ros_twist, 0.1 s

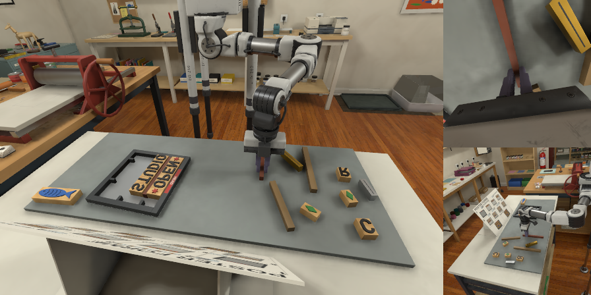R 664 225 31, 0 0 -100, 1 100 0, 12. Base. Camera 1160 203 469, -79 -16 -59, -17 98 -4

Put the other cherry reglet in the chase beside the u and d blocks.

twist: {linear: {x: -0.001, y: -0.001, z: 0.022}, angular: {x: 0.00, y: 0.00, z: 0.00}}
gripper: {position: 0.007}
cmd_vel: {linear: {x: 0.000, y: 0.000}, angular: {z: 0.00}}
